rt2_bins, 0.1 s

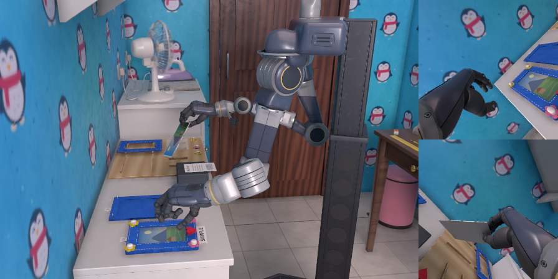R 480 -62 200, 71 6 -70, 60 46 65, 0, tips 15 41 124, 24 53 125, 7 53 125, -10 43 56, -22 42 51. L 279 520 143, 42 4 -91, -90 -8 -42, 30, tips 15 -24 124, 24 -69 125, 6 -70 126, -10 -40 67, -21 -39 60. Base. Camera -74 1279 640, 30 -90 -33, -95 -32 0

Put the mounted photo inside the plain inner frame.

0 130 141 128 124 128 125 255 128 128 128 128 128 128 128 128 128 128 128 128 128 128 128 128 128 128 128 128 128 174 128 128 128 128 128 128 128 128 128 128 128 128 128 128 128 128 128 128
